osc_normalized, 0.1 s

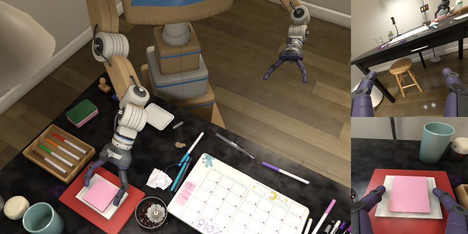R 664 -380 42, 54 -54 -64, -71 -70 0, 94, tips 0 -56 146, 0 55 147. L 351 353 15, 80 -56 -21, -60 -73 -32, 126, tips 0 75 146, 0 -74 147. Camera 1061 -252 874, -58 14 -80, 23 97 0

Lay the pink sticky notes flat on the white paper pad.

[-0.017, 0.013, 0.065, 0.000, 0.000, 0.000, -1.00, 0.000, 0.000, 0.000, 0.000, 0.000, 0.000, 0.000, 0.000, 0.000, 0.000, 0.000, 0.000, -1.00, 0.000, 0.000, 0.000, 0.000, 0.000, 0.000]
